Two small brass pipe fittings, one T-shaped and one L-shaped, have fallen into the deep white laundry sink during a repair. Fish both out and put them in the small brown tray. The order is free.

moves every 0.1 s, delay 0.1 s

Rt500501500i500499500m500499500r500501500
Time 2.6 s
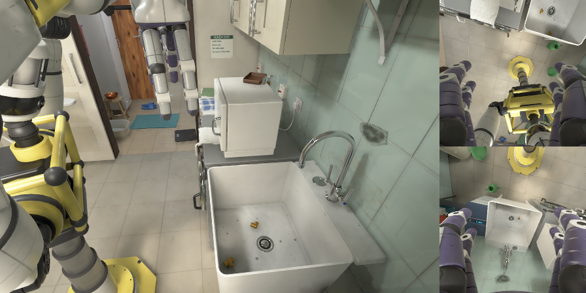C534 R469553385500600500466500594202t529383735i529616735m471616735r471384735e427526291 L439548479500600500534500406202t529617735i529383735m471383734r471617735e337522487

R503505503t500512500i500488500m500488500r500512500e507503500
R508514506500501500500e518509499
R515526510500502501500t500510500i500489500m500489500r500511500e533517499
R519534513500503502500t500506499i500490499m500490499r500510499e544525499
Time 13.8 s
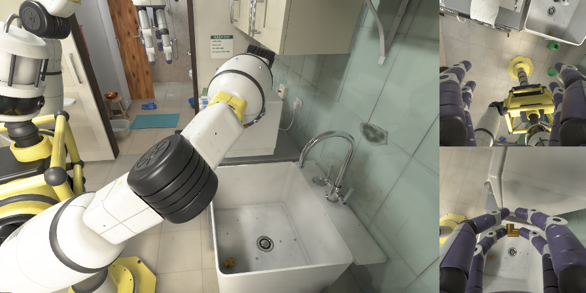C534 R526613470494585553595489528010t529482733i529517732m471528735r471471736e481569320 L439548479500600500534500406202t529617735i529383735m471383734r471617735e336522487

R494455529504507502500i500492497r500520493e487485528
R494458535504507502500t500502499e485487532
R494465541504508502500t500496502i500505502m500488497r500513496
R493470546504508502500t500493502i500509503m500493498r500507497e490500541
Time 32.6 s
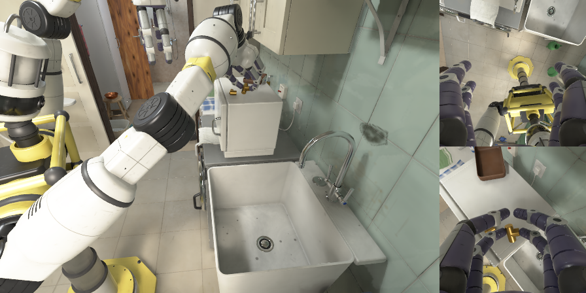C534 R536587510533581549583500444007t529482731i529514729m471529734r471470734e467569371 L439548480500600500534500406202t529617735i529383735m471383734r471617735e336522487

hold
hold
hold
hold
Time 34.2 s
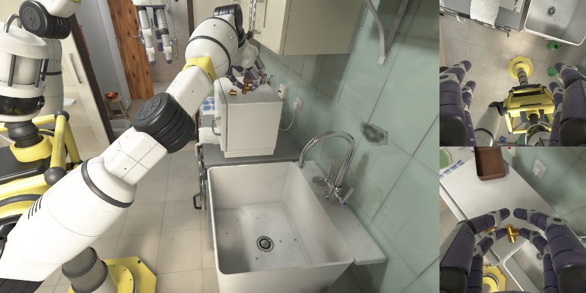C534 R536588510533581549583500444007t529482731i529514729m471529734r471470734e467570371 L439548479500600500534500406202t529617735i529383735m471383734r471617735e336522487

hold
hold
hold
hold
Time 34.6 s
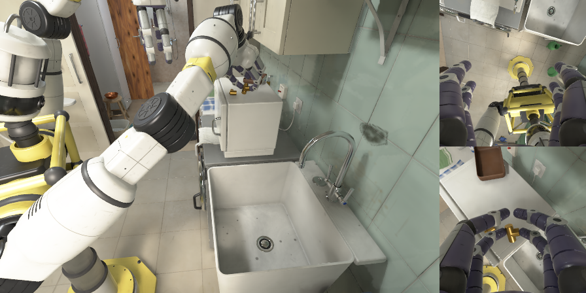C534 R536588510533581549583500444007t529482731i529514729m471529734r471470734e467570371 L439548479500600500534500406202t529617735i529383735m471383734r471617735e336522487

hold
R501502500
R501504501
R501506501
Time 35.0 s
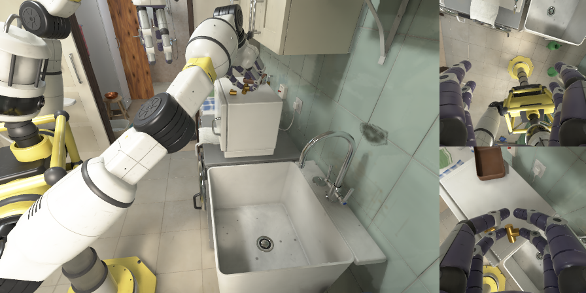C534 R537588510533581549583500444007t529482731i529514729m471529734r471470734e467570371 L439548479500600500534500406202t529617735i529383735m471383734r471617735e336522487

R501506501
R501505501
R500505502
R500506501
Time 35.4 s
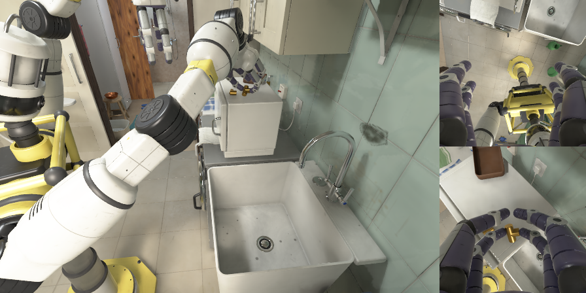C534 R537591511533581549583500444007t529482731i529514729m471529734r471470734e468571370 L439548479500600500534500406202t529617735i529383735m471383734r471617735e336522487

R500506500
R501506499
R500506500
R499506501
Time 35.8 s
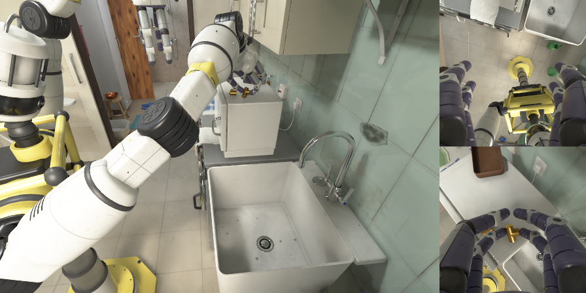C534 R537593511533581549583500444007t529482731i529514729m471529734r471470734e469572369 L439548479500600500534500406202t529617735i529383735m471383734r471617735e336522487

R499505500
R500506499
R500506499
hold
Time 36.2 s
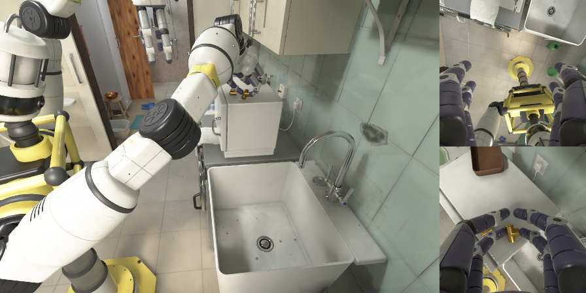C534 R537596511533581549583500444007t529482731i529514729m471528734r471472734e471573368 L439548479500600500534500406202t529617735i529383735m471383734r471617735e336522487

hold
Rt500503500i500497500m500487496r500513496
Ri500498500m500489497
Ri500498500m500488497
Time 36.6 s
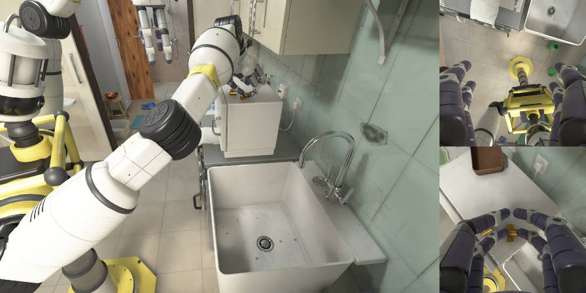C534 R537595510533581549583500444004t529483731i529513729m471523732r471476732e471573368 L439548479500600500534500406202t529617735i529383735m471383734r471617735e336522487

hold
hold
hold
hold
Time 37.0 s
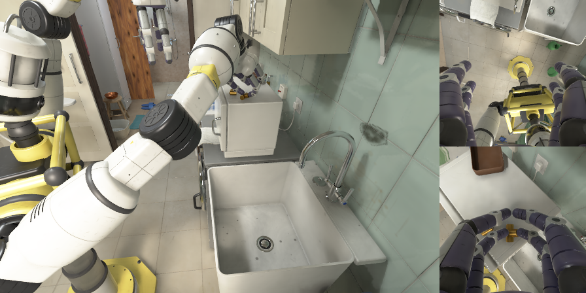C534 R537595510533581549583500444002t529484731i529512729m471523733r471476733e471573368 L439548479500600500534500406202t529617735i529383735m471383734r471617735e336522487

hold
hold
hold
hold
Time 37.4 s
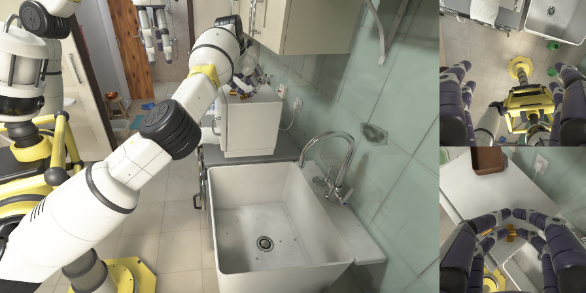C534 R537595510533581549583500444002t529484731i529512729m471523733r471476733e471573368 L439548479500600500534500406202t529617735i529383735m471383734r471617735e336522487

hold
hold
hold
hold
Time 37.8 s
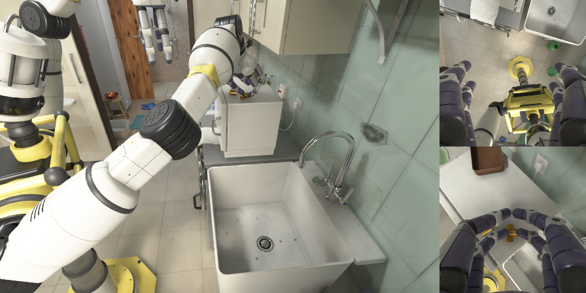C534 R537595510533581549583500444002t529484731i529512729m471523733r471476733e471573368 L439548479500600500534500406202t529617735i529383735m471383734r471617735e336522487

hold
hold
hold
hold
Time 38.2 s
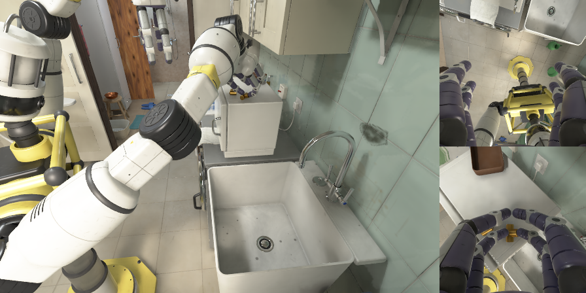C534 R537595510533581549583500444002t529484731i529512729m471523733r471476733e471573368 L439548479500600500534500406202t529617735i529383735m471383734r471617735e336522487

hold
hold
hold
hold
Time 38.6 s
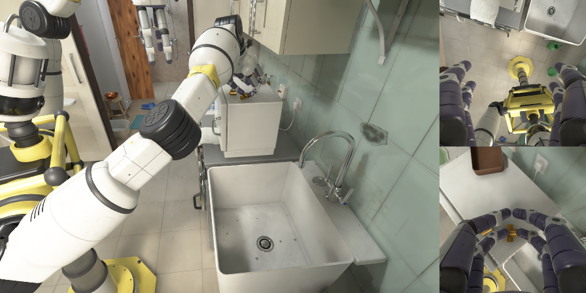C534 R537595510533581549583500444002t529484731i529512729m471523733r471476733e471573368 L439548479500600500534500406202t529617735i529383735m471383734r471617735e336522487

hold
hold
hold
hold
